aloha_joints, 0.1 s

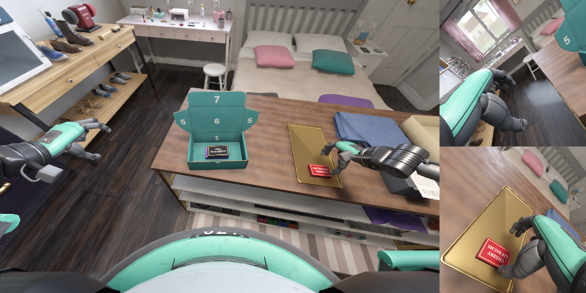R joints 85 101 -115 122 40 -33 54, 363 -402 895, 1 -1 -100, 99 -11 1, 69, tips 15 4 124, 24 89 125, 7 89 125, -10 40 66, -21 39 60. L joints 55 118 -85 135 -34 -11 119, 368 394 1000, 42 -8 -90, -89 16 -43, 72, tips 15 -3 125, 24 -90 125, 6 -90 125, -10 -40 66, -21 -39 60. Torso joints 324. Base. Head 0 52. Camera 84 22 1373, 59 -1 -81, 0 -100 2
[0.951, 2.052, -1.487, 2.357, -0.594, -0.187, 2.082, 0.75, 0.015, -0.003, 0.125, 0.024, -0.090, 0.125, 0.006, -0.090, 0.125, -0.010, -0.040, 0.066, -0.021, -0.039, 0.060, 1.486, 1.768, -2.000, 2.123, 0.694, -0.581, 0.942, 0.72, 0.015, 0.004, 0.124, 0.024, 0.089, 0.125, 0.007, 0.089, 0.125, -0.010, 0.040, 0.066, -0.021, 0.039, 0.060, 0.324, 0.000, 0.000, 0.000, -0.001, 0.900]

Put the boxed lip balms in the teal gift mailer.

[0.945, 2.051, -1.481, 2.356, -0.589, -0.188, 2.079, 0.74, 0.015, -0.003, 0.125, 0.024, -0.090, 0.125, 0.006, -0.090, 0.125, -0.010, -0.040, 0.066, -0.021, -0.039, 0.060, 1.478, 1.752, -2.030, 2.113, 0.634, -0.563, 0.999, 0.72, 0.015, 0.005, 0.124, 0.024, 0.089, 0.125, 0.007, 0.088, 0.125, -0.010, 0.040, 0.066, -0.021, 0.040, 0.059, 0.324, 0.000, 0.000, 0.000, -0.001, 0.900]
